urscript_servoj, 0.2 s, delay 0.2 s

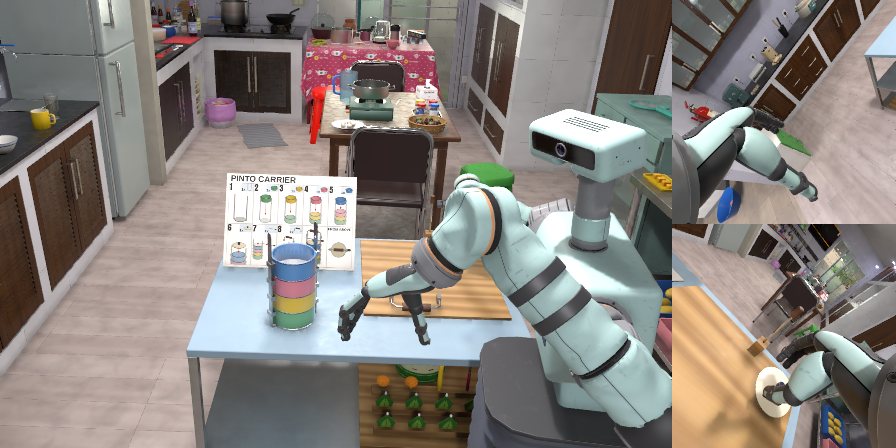R joints -23 54 43 101 56 -97 86, 235 -726 153, 4 -10 -99, 18 -98 10, 36, tips 13 15 104, 20 64 105, 6 64 105. L joints -9 110 56 98 141 -112 59, 372 419 520, 0 0 -100, -100 0 0, 81, tips 13 10 103, 18 -89 104, 3 -90 105. Torso joints 280. Base. Camera 351 1077 988, 12 -89 -43, -99 -15 3
servoj([-0.4004, 0.9440, 0.7572, 1.7541, 0.9728, -1.6931, 1.5080]) # right
rq_move(140) # right
set_thumb([0.013, 0.015, 0.104]) # right
set_index([0.020, 0.064, 0.105]) # right
set_middle([0.006, 0.064, 0.105]) # right
servoj([-0.1485, 1.9156, 0.9851, 1.7111, 2.4665, -1.9523, 1.0300]) # left
rq_move(0) # left
set_thumb([0.013, 0.010, 0.103]) # left
set_index([0.018, -0.089, 0.104]) # left
set_middle([0.003, -0.090, 0.105]) # left
set_torso([0.280])
set_base([0.000, 0.000, 0.0000])

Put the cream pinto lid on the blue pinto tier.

servoj([-0.3800, 0.9865, 0.7727, 1.4196, 0.8881, -1.5331, 1.4265]) # right
rq_move(139) # right
set_index([0.020, 0.065, 0.105]) # right
set_base([0.000, 0.000, 0.0002])
